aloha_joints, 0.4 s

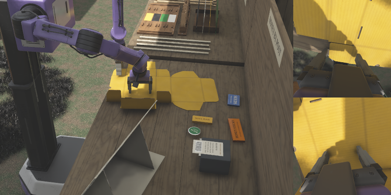R joints 89 18 55 82 -60 -51 -29, 495 -29 18, -3 25 -97, 99 12 0, 90. L joints 124 -8 11 123 33 1 -15, 352 153 23, 2 -7 -100, 12 -99 7, 91. Torso joints 814. Base. Camera 750 -1527 1011, -12 82 -56, 99 15 0
[2.158, -0.137, 0.184, 2.142, 0.583, 0.021, -0.257, 0.97, 1.555, 0.319, 0.962, 1.436, -1.048, -0.882, -0.507, 0.96, 0.814, 0.000, 0.000, 0.000]

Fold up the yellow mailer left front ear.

[2.155, -0.145, 0.176, 2.122, 0.590, -0.004, -0.249, 0.97, 1.525, 0.308, 0.958, 1.408, -1.062, -0.861, -0.522, 0.96, 0.812, 0.000, 0.000, 0.000]
